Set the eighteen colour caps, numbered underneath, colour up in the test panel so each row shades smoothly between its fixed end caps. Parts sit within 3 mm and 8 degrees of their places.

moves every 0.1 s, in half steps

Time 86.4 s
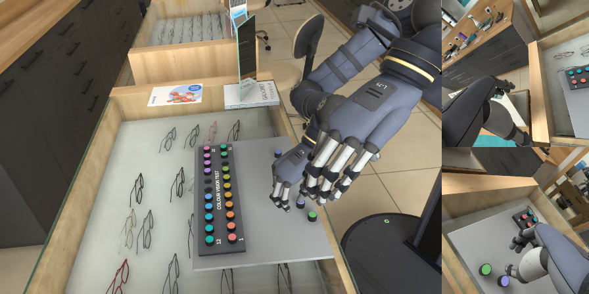C537 R532644382498600499412498453027t515526625i523567626m506568625r490541566l479539560e553627469 L536580337500600500589500546096t515512623i521394624m504394625r487393622l472396602e619565307

R557516488501494498500
R536522492501496498500
R515516497
R505506498
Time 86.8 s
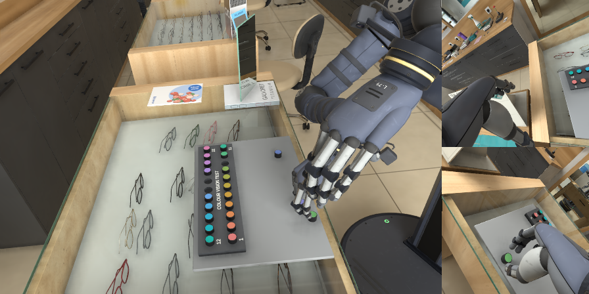C537 R541647380498600499413498451027t515526625i523567626m506568625r490541566l479539560e556630468 L536580337500600500589500546096t515512623i521394624m504394625r487393622l472396602e619565307

hold
hold
R500512500
R500522500t500506500i500494500m500496500
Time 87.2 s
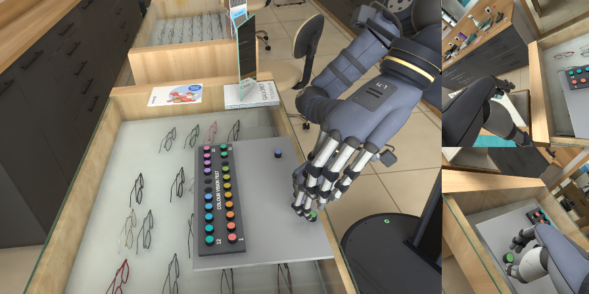C537 R541649380499600499413498450026t515526625i523567626m506568625r490541566l479539560e557630468 L536580337500600500589500546096t515512623i521394624m504394625r487393622l472396602e619565307

R499522502m500495500e500502509
R499516502t500506500i500493500m500495500
Rt500506500i500493500m500495500
R501500498t500501500i500498500m500495500
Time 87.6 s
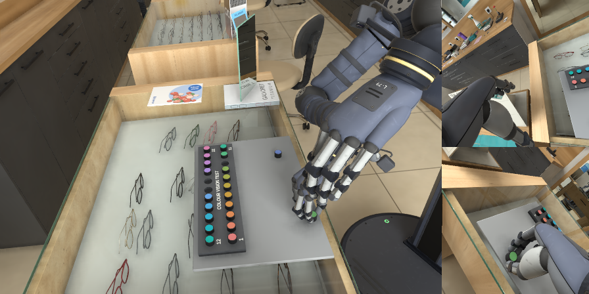C537 R541652380499600499413498451016t515531625i524561626m506562626r490541566l479539560e557631469 L536580337500600500589500546096t515512623i521394624m504394625r487393622l472396602e619565307

R500484500i500499499m500494500
R499470502t501507498i500495498m500498499l500500499
R493460508t501509498r500500498l500500498
R483462518500504500500r500500497l501500497
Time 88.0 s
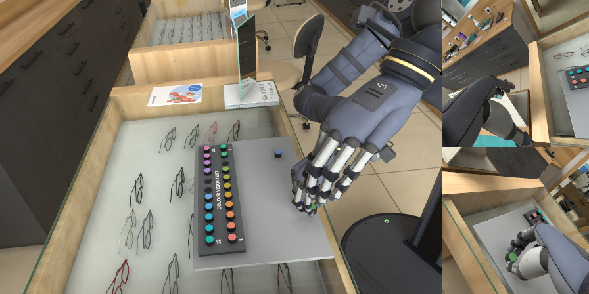C537 R540646381499600499413498451014t515531625i524560626m507561626r490541565l479539559e555629468 L536580337500600500589500546096t515512623i521394624m504394625r487393622l472396602e619565307

R465474535500506500500
R449484552500508500500r499500497l500501498
R437490566500512500500
R427492574500514500500e489480567
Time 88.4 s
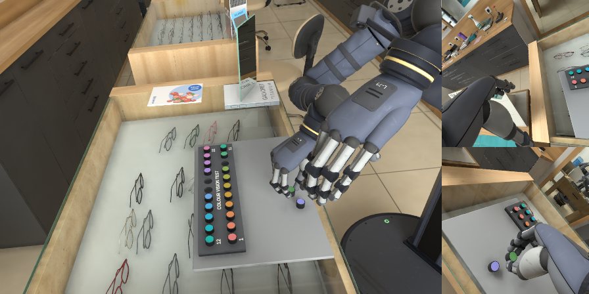C537 R528642393499600499409498458014t515531625i525560626m507561626r490541562l478540556e553626477 L536580337500600500589500546096t515512623i521394624m504394625r487393622l472396602e619565307

R425494578500514500500
R425496578500514500500
R425500578500514500500
R424502577502514501500
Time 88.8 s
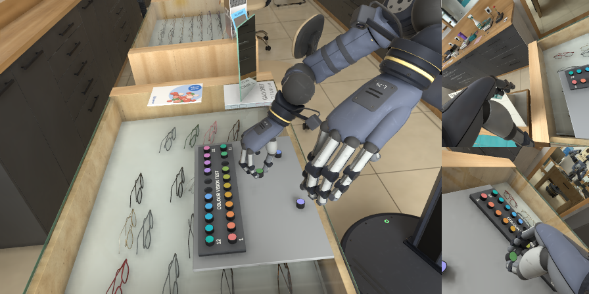C537 R511641411499600499405498468014t515531625i525560626m507561626r490541561l478540556e552622492 L536580337500600500589500546096t515512623i521394624m504394625r487393622l472396602e619565307

R424506577502514501500
R426508576500514500500
R435508569500512500500e503478545
R446510557500510500500
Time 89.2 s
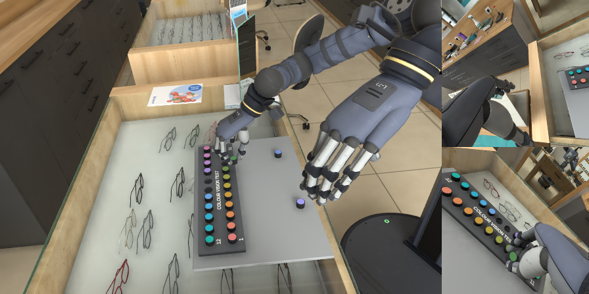C537 R495643427499600500403499477014t515531625i525560626m507561626r490541561l478540556e553618502 L536580337500600500589500546096t515512623i521394624m504394625r487393622l472396602e619565307

R460516540
R476522523499504502500
R490514510
hold
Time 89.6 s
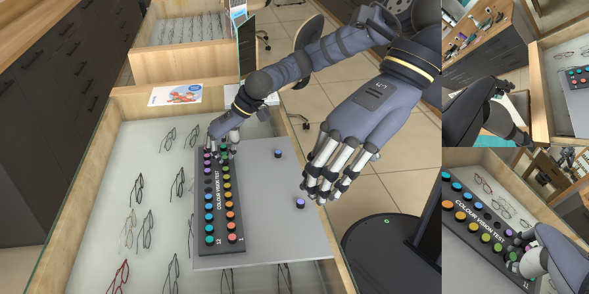C537 R490646431498600499402498480014t515531625i525560626m507561626r490541561l478540556e554617506 L536580337500600500589500546096t515512623i521394624m504394625r487393622l472396602e619565307

hold
hold
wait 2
R500506500
R500512500t502507498i498495499m500497498r500501499l501500499
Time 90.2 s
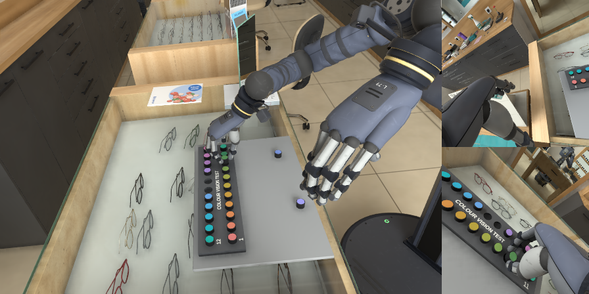C537 R490647431498600499402498480014t515531625i525560626m507561626r490541561l478540556e554617506 L536580337500600500589500546096t515512623i521394624m504394625r487393622l472396602e619565307

R500514500
R500510500t502505499i499496499m500498499
R500506500t500502499i500499499m500499500r500499500l500500501
Rt499499500i501501500m500501501r500499501
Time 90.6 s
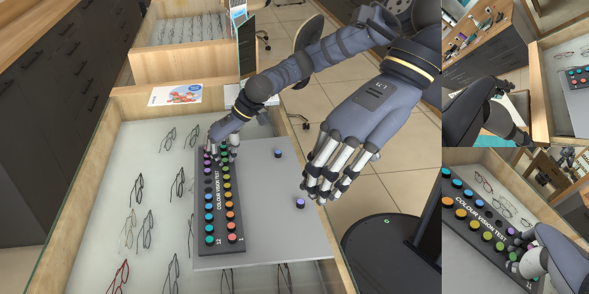C537 R490649431498600499402498480015t515531625i524561626m507561625r490541561l479540555e554618506 L536580337500600500589500546096t515512623i521394624m504394625r487393622l472396602e619565307

Rt499498500i500502500m500503501
R500496500t499497500i500503500m500504500
R500486500t500496500i500504500m500505500
R503476499t500495500i500507500m500505500r500500502l500500501
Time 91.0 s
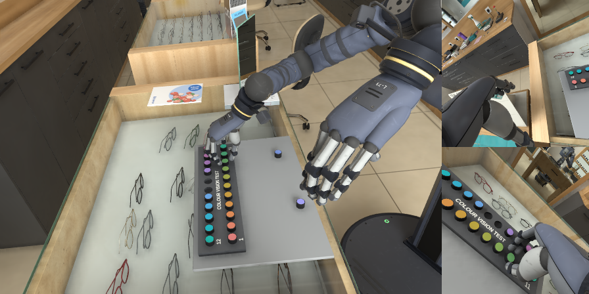C537 R490647431498600499402498480023t514527625i525564626m507566626r490540562l478540556e554618505 L536580337500600500589500546096t515512623i521394624m504394625r487393622l472396602e619565307

R514478503t500497500i499505500m500503500l500499502
R531484506t500499499r500500502l501499503
R557490513i499500499r500500502
R579492518501498498500r500500502
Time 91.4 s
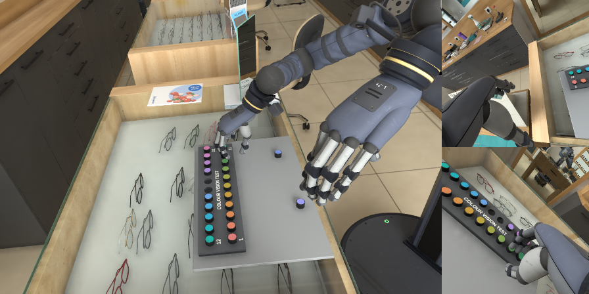C537 R500644433498600499402498480027t515525624i524568626m507568626r490540565l479539559e556617509 L536580337500600500589500546096t515512623i521394624m504394625r487393622l472396602e619565307

R596494521l500500501
R604498523500498500500r500500501
R598504522500498500500t500501500e530488549
R588510519501498498500
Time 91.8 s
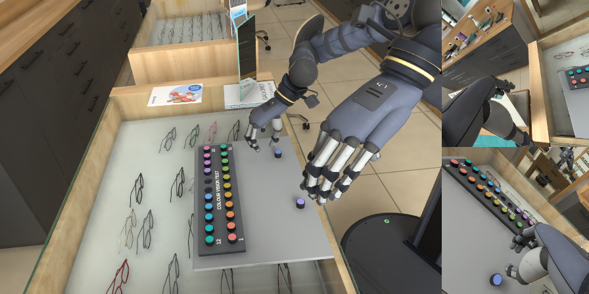C537 R521644438498600499402497478027t515526624i523568625m507568626r490540566l478539560e563615520 L536580337500600500589500546096t515512623i521394624m504394625r487393622l472396602e619565307

R566518513501498498500
R541522509
R519514503
hold
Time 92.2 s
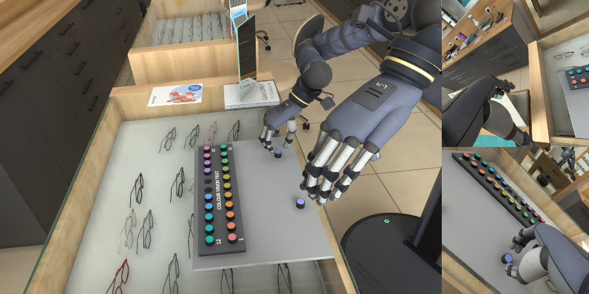C537 R529647439498600499403498478026t515526624i523568625m507568626r490540566l478539560e567615524 L536580337500600500589500546096t515512623i521394624m504394625r487393622l472396602e619565307

hold
R500512500
R500524500t500503500i500497500m500495499
R500524500t500504500i500496500m500494499
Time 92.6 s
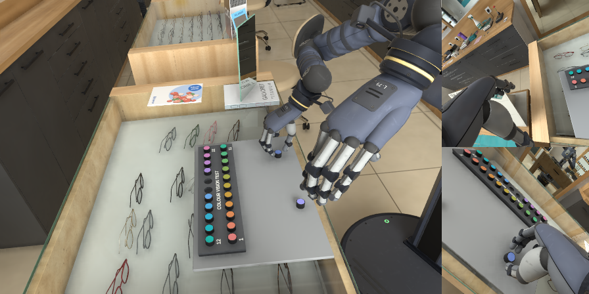C537 R529651439498600500403498477023t515527624i523566625m507565625r490540566l478539560e567616524 L536580337500600500589500546096t515512623i521394624m504394625r487393622l472396602e619565307

R500516500i500496500
Rt500503500i500496500m500495500
Rt500503500i500496500m500496500
R500484500t500503500i500496500m500496500
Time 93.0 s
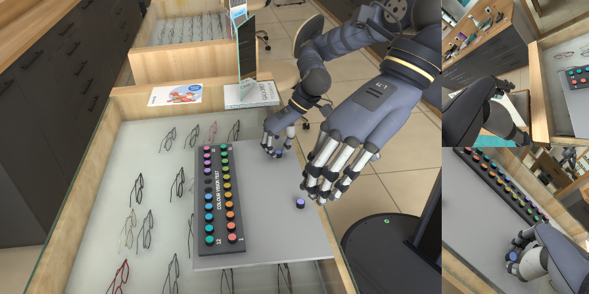C537 R529652439498600500403498477016t515530624i524562625m507561625r490540566l478539560e568616524 L536580337500600500589500546096t515512623i521394624m504394625r487393622l472396602e619565307

R498468499t500499500i500495500m499501500
R490460492t500503499i500499499m499499499
R478462486t501505499i500500499m499498499r500500498l500501498
R458472472500498500500t501507498i500500499m500497499r500500497l501500497
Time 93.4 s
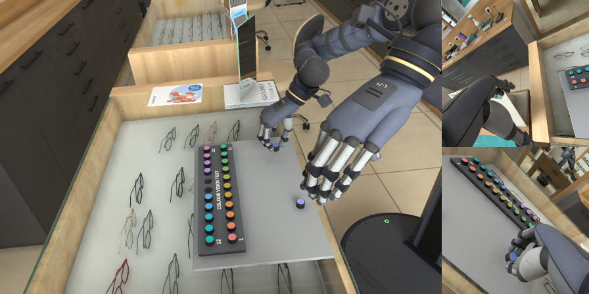C537 R525644437498600499403498477015t515530624i524562625m506560625r490540565l478539559e565616522 L536580337500600500589500546096t515512623i521394624m504394625r487393622l472396602e619565307

R442484459t501505499l501500497
R426492448500498500500i499497499r500500497l501500498
R414494441500498500500i499497500r500501498l500501498
R410494439500498500500r500501498e458500427
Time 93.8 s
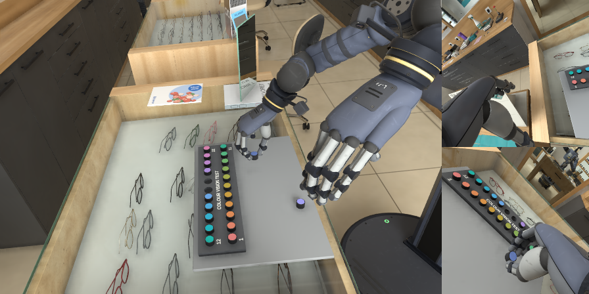C537 R508642425499600500403499476015t515531624i524561625m506560625r490541561l479540555e556619507 L536580337500600500589500546096t515512623i521394624m504394625r487393622l472396602e619565307

R410498439499496502500
R410502439
R412506440499498502500
R420508447
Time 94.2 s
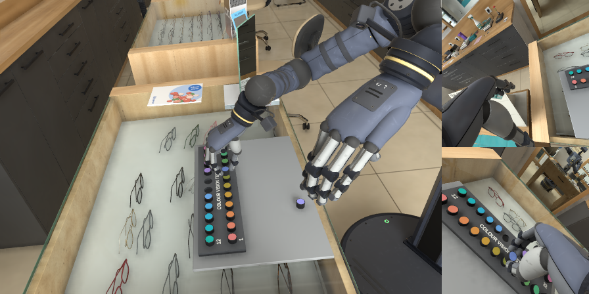C537 R489642412499600500404499473015t515531624i523561626m506560625r490541561l479540555e548618490 L536580337500600500589500546096t515512623i521394624m504394625r487393622l472396602e619565307

R433512456499498502500
R453518470
R471522482
R486516492
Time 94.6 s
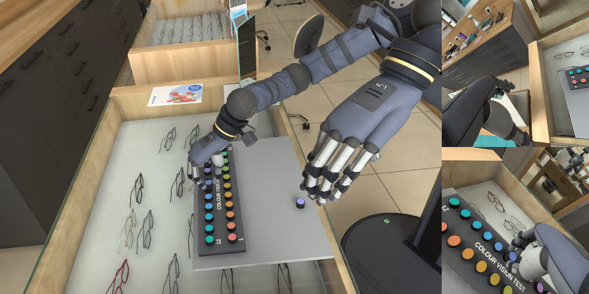C537 R479646406499600499404499473015t515531624i523561626m506560625r490541561l479540555e546616480 L536580337500600500589500546096t515512623i521394624m504394625r487393622l472396602e619565307

hold
hold
hold
R500506500
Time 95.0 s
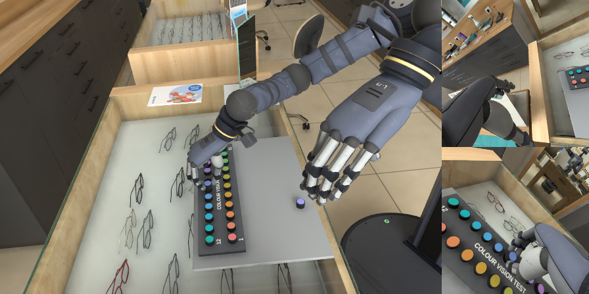C537 R479647405498600499404498473015t515531624i523561626m506560625r490541561l479540555e546616479 L536580337500600500589500546096t515512623i521394624m504394625r487393622l472396602e619565307

R499512502
R499514502
R500510500t500503499i500498499
R501506498t500501500i500499500m500499500
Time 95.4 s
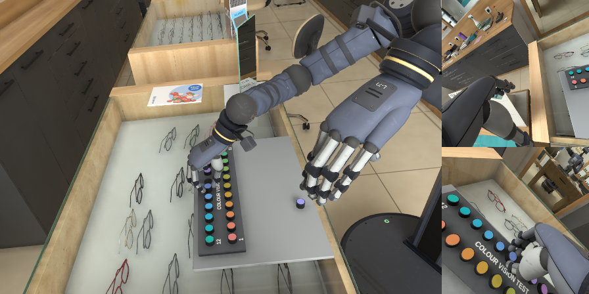C537 R479649406498600499404498473015t515530624i524561625m506560625r490541561l479540555e546617479 L536580337500600500589500546096t515512623i521394624m504394625r487393622l472396602e619565307

Rt500499500i500501500m500501500
R500498500t500498500i500503500m500503500
R500494500t500497500i500504500m500504500
R500486500t500496500i500505500m500505500
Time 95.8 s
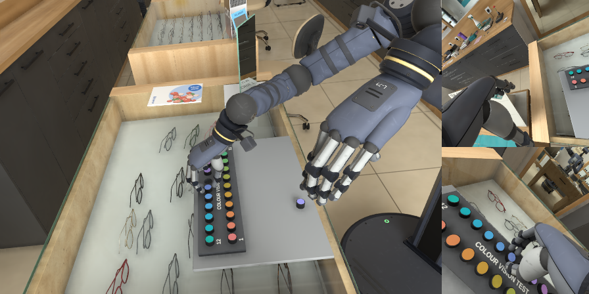C537 R479648405498600499404498473021t515528624i524565626m506563625r490541561l479540555e546617479 L536580337500600500589500546096t515512623i521394624m504394625r487393622l472396602e619565307

R502478501t500498500i500505500m500505500r500500502l500500502
R513480498500498500500t500499500i500503500m500504500
R526484494i500501500
R545488488500496500500r500500502l500500502
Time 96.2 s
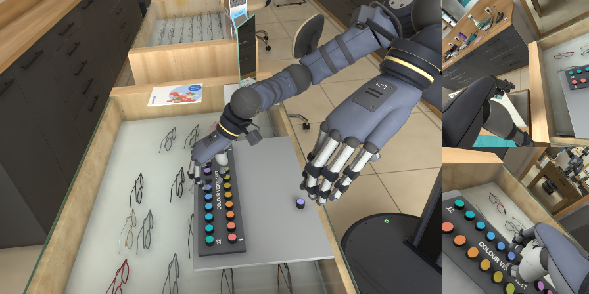C537 R483644404498600499404498472027t515526624i524568626m506568625r490541563l478540557e546617480 L536580337500600500589500546096t515512623i521394624m504394625r487393622l472396602e619565307

R566490484500494500500r500500502e505508512
R586492476503492499500r500500502
R600492472501490498500r500500502
R605496471500488500500r500499501l501499501
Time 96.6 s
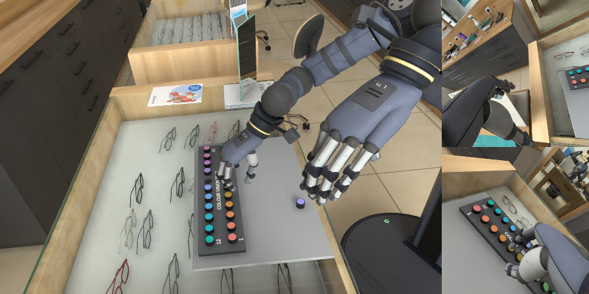C537 R503643399498600499406498465027t515526624i524568626m506568625r490541565l478540558e548620482 L536580337500600500589500546096t515512623i521394624m504394625r487393622l472396602e619565307

R605500471500490500500r500499501
R605504471501490498500
R602506472501490498500
R591508475500492500500
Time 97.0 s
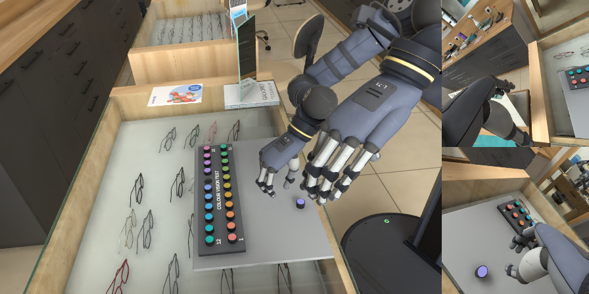C537 R525644393498600499409498458027t515526624i524568626m506568625r490540566l479539559e552626479 L536580337500600500589500546096t515512623i521394624m504394625r487393622l472396602e619565307

R575510480500492500500e512514486
R553518486501494498500
R532522492
R515514494
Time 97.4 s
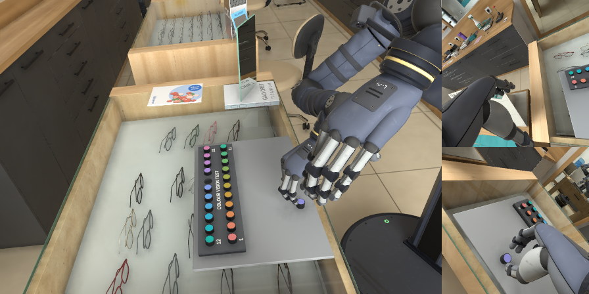C537 R536647390498600500411498455027t515526624i524568626m506568625r490540566l479539559e555629477 L536580337500600500589500546096t515512623i521394624m504394625r487393622l472396602e619565307

R504504497
hold
R499500502500498500500
hold
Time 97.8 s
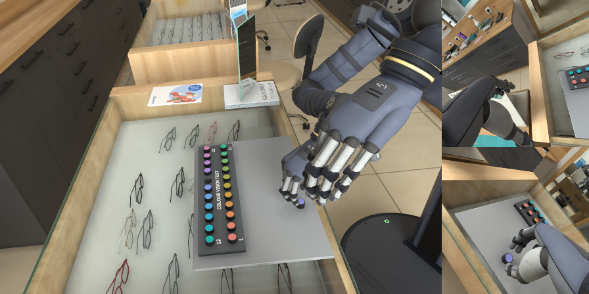C537 R536648390498600500411498455027t515526624i524568626m506568625r490540566l479539559e556629477 L536580337500600500589500546096t515512623i521394624m504394625r487393622l472396602e619565307

hold
R500512500
R500522500t500504500i500495500m500496500
R500522500t500505500i500494500m500495500
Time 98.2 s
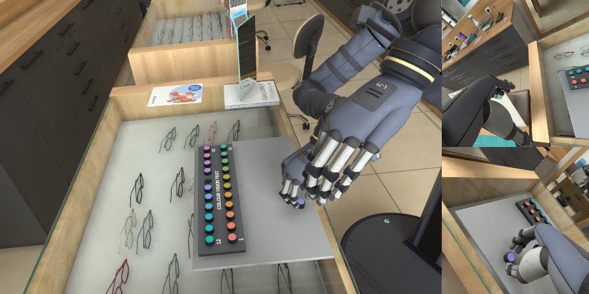C537 R536651390498600499411498455023t515528624i524566626m506566625r490540566l479539559e556630478 L536580337500600500589500546096t515512623i521394624m504394625r487393622l472396602e619565307

R502516501i500494500
R502508501t500504500i500494500m500495500
R500500500t500504500i500494500m500495500
R500484500t500499500i500499499m500495500
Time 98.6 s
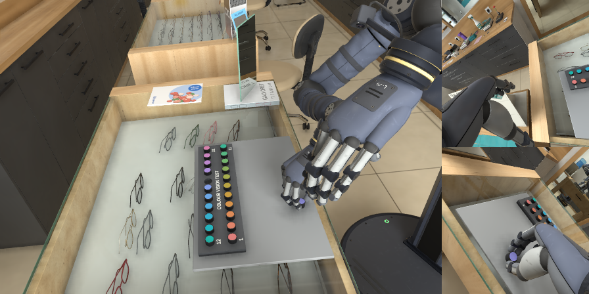C537 R536652390498600500411498455015t515530625i524560626m506561626r490540566l479539559e557630479 L536580337500600500589500546096t515512623i521394624m504394625r487393622l472396602e619565307

R499468502t500504499i499497499m500499499
R488460505500502500500t501506498r500500498l500500498
R474462511500504500500t501507498i500497499m500500499r500500497
R450472520500506500500l500500497
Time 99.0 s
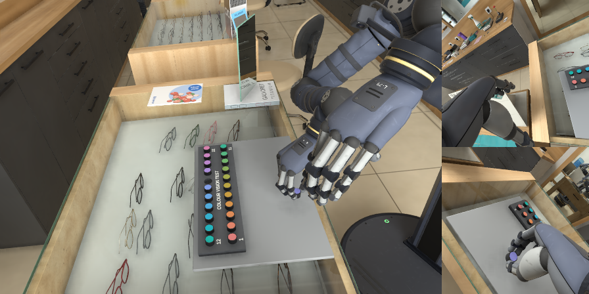C537 R532644392498600499410498456014t515531624i524560626m506561625r490540564l479539558e554628478 L536580337500600500589500546096t515512623i521394624m504394625r487393622l472396602e619565307

R429484530500508500500t500505499m500498499r500500497
R414490537500510500500e482474533
R404492541500510500500r500501498l500501499
R399496543500510500500
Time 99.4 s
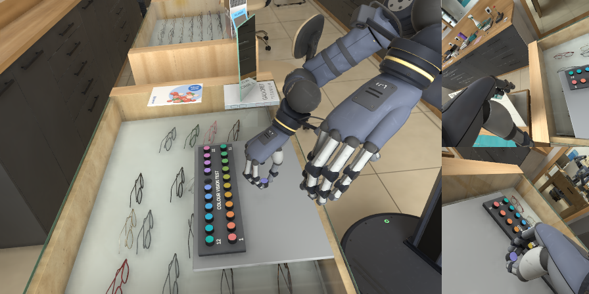C537 R512642400499600500407499463014t515531624i524560625m506561625r490540561l479540556e551623483 L536580337500600500589500546096t515512623i521394624m504394625r487393622l472396602e619565307

R400500541500512500500
R400504541499512502500
R403506540499510502500
R411506538499510502500
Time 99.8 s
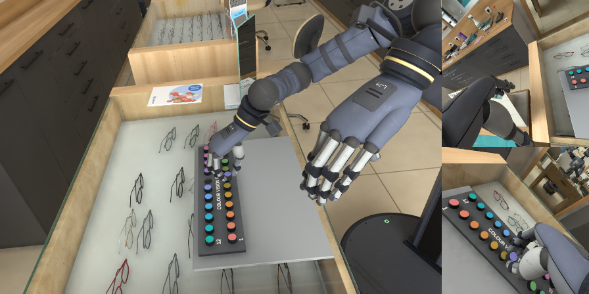C537 R490643409499600500404499471014t515531624i524560625m506561625r490541561l478540555e548618487 L536580337500600500589500546096t515512623i521394624m504394625r487393622l472396602e619565307

R423510533499510502500
R444516524
R467522514500504500500
R485514506
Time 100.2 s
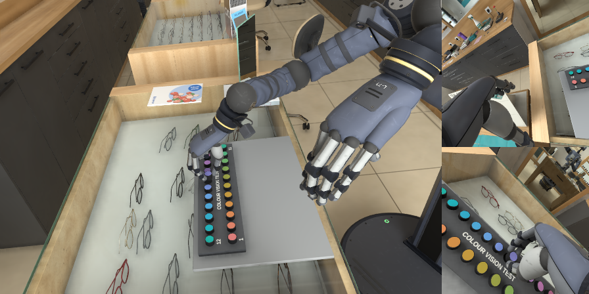C537 R479646414499600499403499475014t515531624i524560625m506561625r490541561l478540555e547617486 L536580337500600500589500546096t515512623i521394624m504394625r487393622l472396602e619565307

R497504501
hold
hold
R500508500
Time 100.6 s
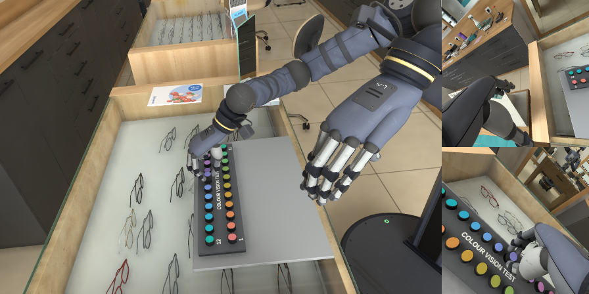C537 R479646414499600499403498475014t515531624i524560625m506561625r490541561l478540555e547617486 L536580337500600500589500546096t515512623i521394624m504394625r487393622l472396602e619565307

R498514499t502505499
R501512498
R501508498t501504499
Rt500501500i500499500m500499500
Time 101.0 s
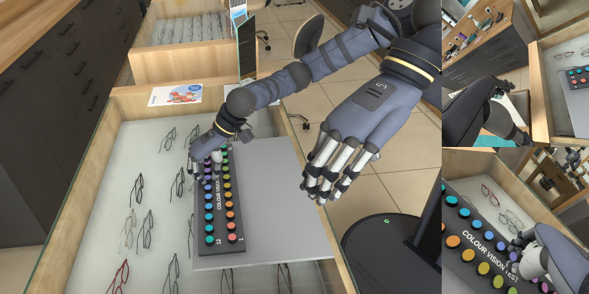C537 R479649414499600499403498475014t516531624i524560625m506561625r490541561l478540555e548618486 L536580337500600500589500546096t515512623i521394624m504394625r487393622l472396602e619565307

R500502500t499499500i500501500m500501500
R500500500t499498500i500502500m500503500
R500496500t499497500i500504500m500504500
R500484500t500496500i500505500m500505500
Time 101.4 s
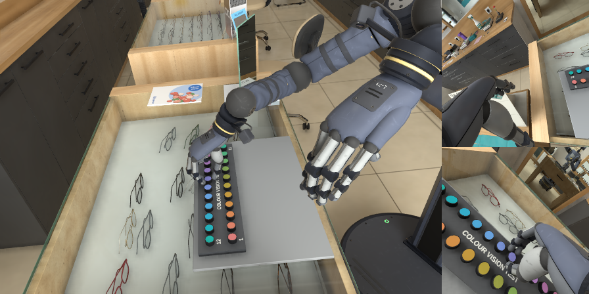C537 R479649414499600499403499475020t515528625i525563625m506564625r490541561l478540555e548618486 L536580337500600500589500546096t515512623i521394624m504394625r487393622l472396602e619565307

R502476501t500498500i500505500m500503500r500500502l500500502
R505472503t500495500i499507500m500505500
R511468506t500498500i499504500m500503500r500499503
R524450511t500494500i499506500m500506500r500500502l500500502e492484518
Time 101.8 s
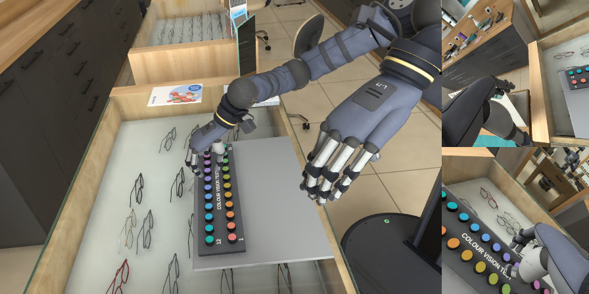C537 R480642414498600499403498475030t514524625i524570625m506569625r490540564l478540557e547616486 L536580337500600500589500546096t515512623i521394624m504394625r487393622l472396602e619565307

R539432517t500497500i500503500m500503500r500500502e492478527
R555422524t500494500i500506500m500506500r500500502
R567418528t501497500i500503500m500503500l500499501
R572420530t501493500i500506500m500506500l501499501
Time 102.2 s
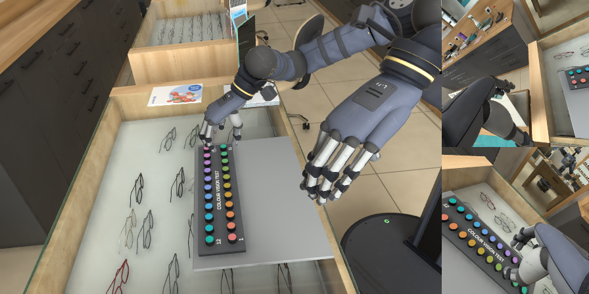C537 R493624420498600499403498476041t515519625i524575626m506575625r490540566l478540559e545612493 L536580337500600500589500546096t515512623i521394624m504394625r487393622l472396602e619565307

R570426531t500497500i500502500m500503500
R555446524t500493500i500506500m500506500
R537466516
R518482508m500504500
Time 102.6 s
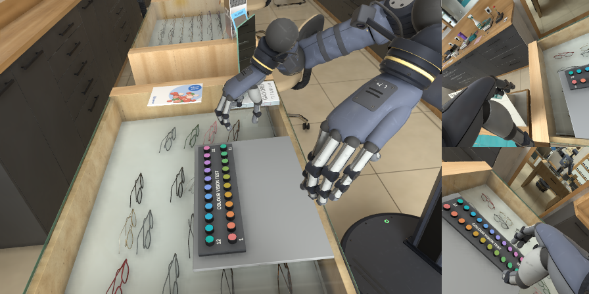C537 R504614425498600499403498475054t515512625i524581626m506581625r491540566l479539560e545609497 L536580337500600500589500546096t515512623i521394624m504394625r487393622l472396602e619565307

hold
hold
hold
hold
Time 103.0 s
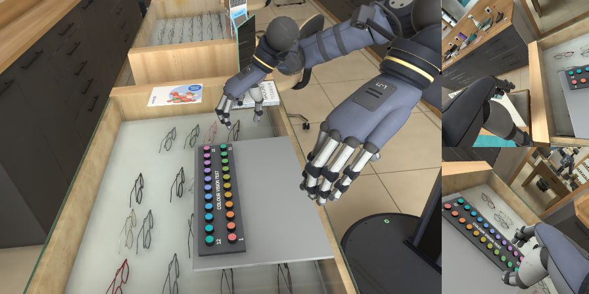C537 R504614425499600499403498475056t515511625i524582626m507582625r491540566l479539560e545609497 L536580337500600500589500546096t515512623i521394624m504394625r487393622l472396602e619565307

hold
hold
hold
hold
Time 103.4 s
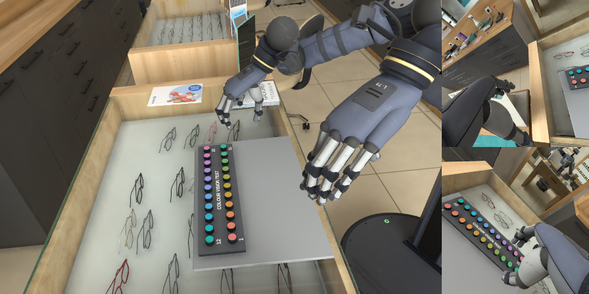C537 R504614425499600499403498475056t515511625i524582626m507582625r491540566l479539560e545609497 L536580337500600500589500546096t515512623i521394624m504394625r487393622l472396602e619565307

hold
hold
hold
hold
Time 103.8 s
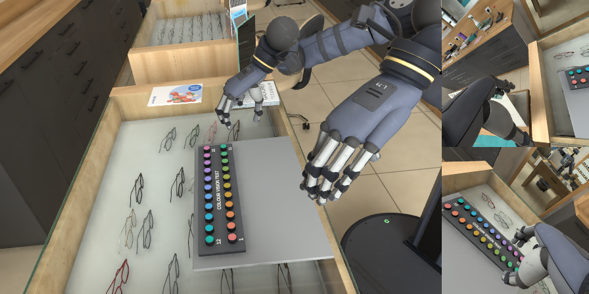C537 R504614425499600499403498475056t515511625i524582626m507582625r491540566l479539560e545609497 L536580337500600500589500546096t515512623i521394624m504394625r487393622l472396602e619565307

done
